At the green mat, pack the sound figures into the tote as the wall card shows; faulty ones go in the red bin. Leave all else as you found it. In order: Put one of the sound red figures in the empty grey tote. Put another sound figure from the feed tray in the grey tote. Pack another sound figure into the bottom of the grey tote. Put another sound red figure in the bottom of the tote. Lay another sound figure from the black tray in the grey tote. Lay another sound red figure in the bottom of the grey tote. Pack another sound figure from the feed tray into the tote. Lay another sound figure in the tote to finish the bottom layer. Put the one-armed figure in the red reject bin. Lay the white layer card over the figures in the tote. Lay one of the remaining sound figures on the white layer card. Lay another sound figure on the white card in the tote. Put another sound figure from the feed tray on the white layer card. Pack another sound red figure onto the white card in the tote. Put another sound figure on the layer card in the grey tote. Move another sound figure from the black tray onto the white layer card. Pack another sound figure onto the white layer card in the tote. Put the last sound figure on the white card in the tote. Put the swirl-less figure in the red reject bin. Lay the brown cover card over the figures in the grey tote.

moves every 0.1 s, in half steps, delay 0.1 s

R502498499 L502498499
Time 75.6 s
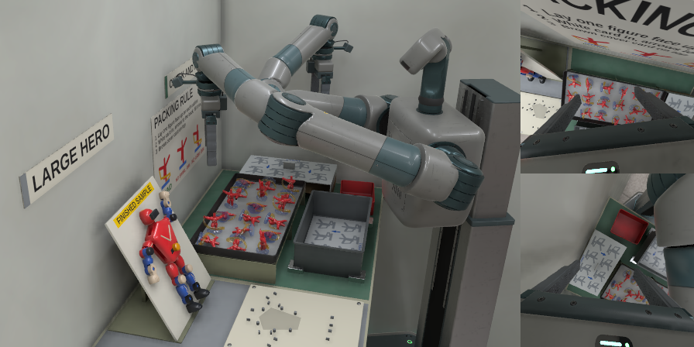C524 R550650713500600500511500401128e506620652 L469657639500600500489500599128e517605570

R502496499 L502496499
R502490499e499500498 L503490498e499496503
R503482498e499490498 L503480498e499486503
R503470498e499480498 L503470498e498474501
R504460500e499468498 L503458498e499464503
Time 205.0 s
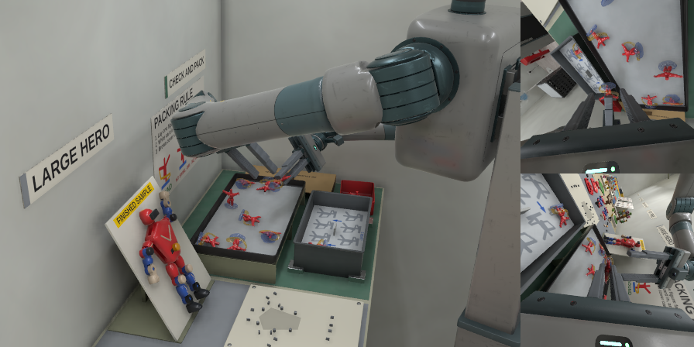C524 R517678644444531424449414503014e635640670 L507670639563576516430547555061e471602544

L509510499500502500500
L518520502
L532536505
L542546508
L544548508
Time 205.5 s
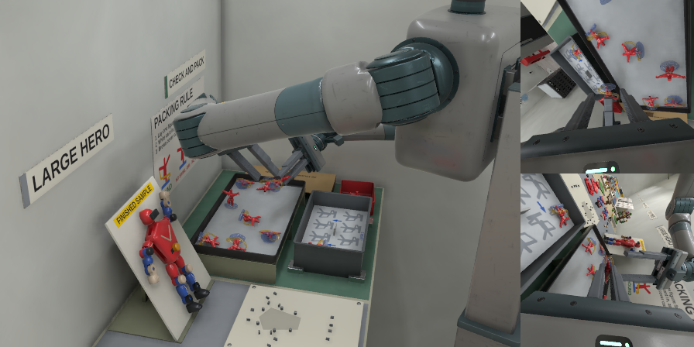C524 R517678644444531424448414503014e635640670 L509672639563576515431547555061e473604545

L540544507
L530534504
L521522501
L513512500
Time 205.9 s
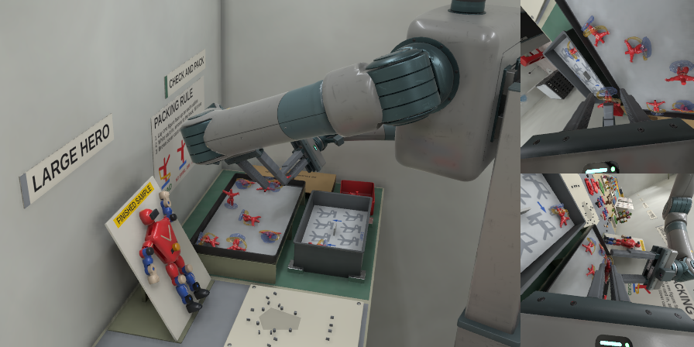C524 R517678645444531424448414503014e635640670 L515680641564576515431547555061e476608547

hold
hold
L501498496
L501498496500500500483
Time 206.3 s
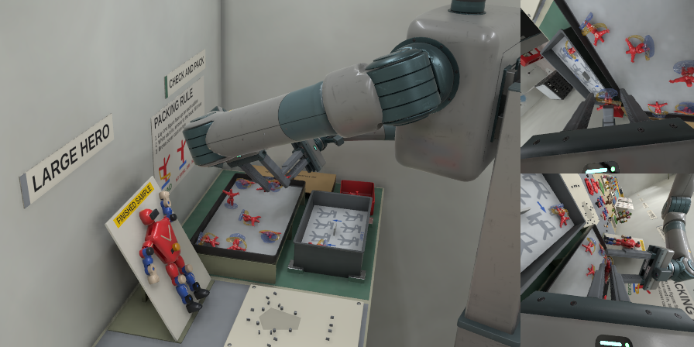C524 R517678644444531424448414503014e635640670 L517681641563576515431547555061e477609548

hold
hold
hold
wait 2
R501496496502500501511
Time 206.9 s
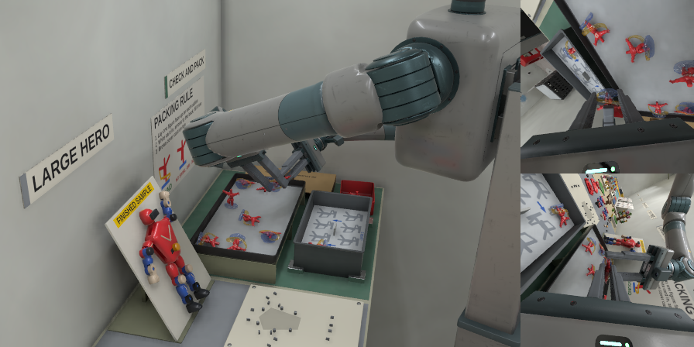C524 R517678644444531424448414503014e635640670 L517681641563576515431547555048e477609548

hold
hold
R501498498500500500500
R505496504
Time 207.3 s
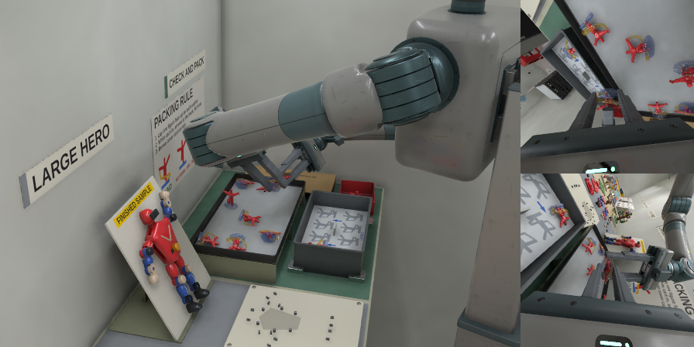C524 R517678644444532424449414502025e635640670 L517681641563576515431547555048e477609548

R513490517
R530484542506500496500
R551478574514500490500
R554478579517500487500
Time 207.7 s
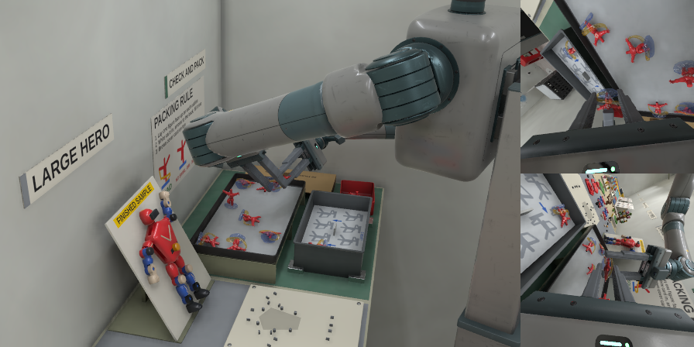C524 R519677647444532424448414502025e636639671 L517681641563576515431547555048e477609548

R541484560514500490500 Le510518501
Le515530499
Le522544497
Le526546498
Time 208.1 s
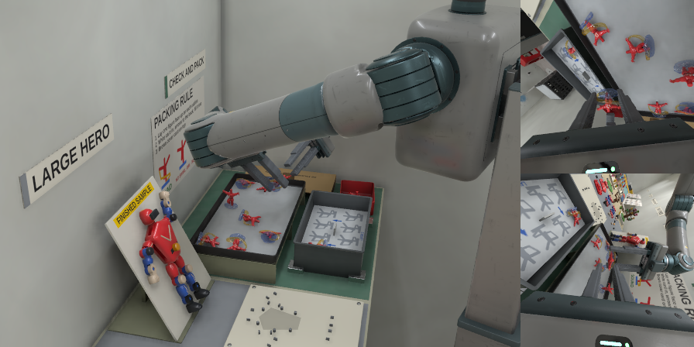C524 R526675657446540426444417496025e641633676 L517681641563576515431547555048e477611547

R507500511509500492500 L505498497499498502500e527542501
R522506541530500479500 L516502503495494503500e525530506
R536510575551500462500 L531508508488484504500
R547514604567500453500 L545516515472466508500
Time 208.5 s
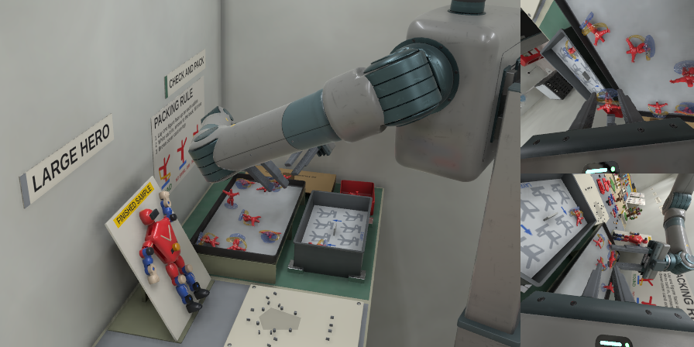C524 R527675659447545428441420493025e641631678 L517681641563576515430547554048e481617546

R551516618573500446500 L554520520460448512500
R553516625575500445500 L560522522450432517500
R551516629576500443500 L562522523447422518500
R551514629575500445500 L563522521447416520500
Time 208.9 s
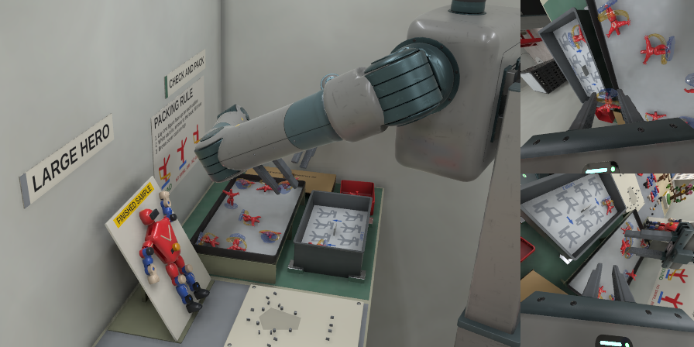C524 R534678675464579450423444468025e640617687 L524684644556582514419550529048e483618550

R546510625572500448500 L564522522451412519500
R542506613566500455500 L563520521455410521500
R535504596553500463500 L564522522457408521500
R526502572536500474500 L564520522461406521500
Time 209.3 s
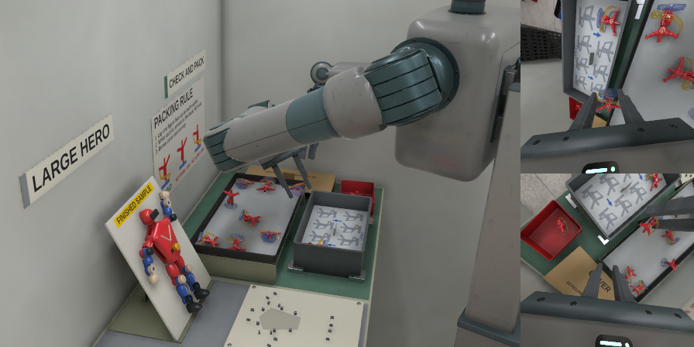C524 R541681694488598484413482454025e633609692 L534688648541591512412542478048e487616557

R519502551522500484500 L564520524465404522500
L562520523471404524500
R507498511505500497500 L562520523475404525500
L561520520479404525500
